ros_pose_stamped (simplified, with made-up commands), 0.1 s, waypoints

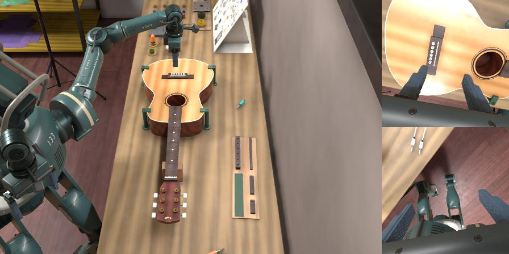R 324 -139 1152, 0 0 -100, 0 -100 0, 110. L 93 724 1012, -2 1 -100, 59 -81 -2, 60. Base. Camera 1122 -474 2132, -45 56 -69, 79 61 -2
right_pose: {position: {x: 0.3238, y: -0.1392, z: 1.1522}, orientation: {x: -1.000, y: 0.000, z: 0.000, w: 0.001}}
right_gripper: {position: 0.1100}
left_pose: {position: {x: 0.0929, y: 0.7238, z: 1.0116}, orientation: {x: -0.951, y: -0.310, z: 0.006, w: 0.007}}
left_gripper: {position: 0.0601}
base: {forward: 0.0000, left: 0.0000, turn_left: 0.000}

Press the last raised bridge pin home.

finished: true
